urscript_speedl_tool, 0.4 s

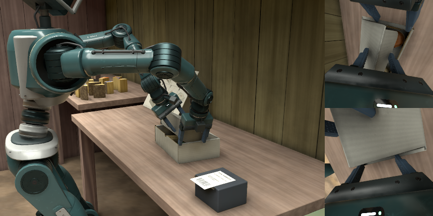R 109 452 1254, -13 93 36, 95 1 31, 88. L 64 407 1329, 53 82 19, -77 57 -29, 57. Base. Camera 543, 0 25 97, 100 1 0

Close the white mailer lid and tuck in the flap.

speedl(in_tool([0.000, 0.000, 0.000, 0.00, 0.00, 0.00]), a=5) # right
rq_move(50) # right
speedl(in_tool([-0.001, 0.026, 0.026, -0.16, 0.00, 0.00]), a=5) # left
rq_move(123) # left
set_base([0.000, 0.000, 0.000])
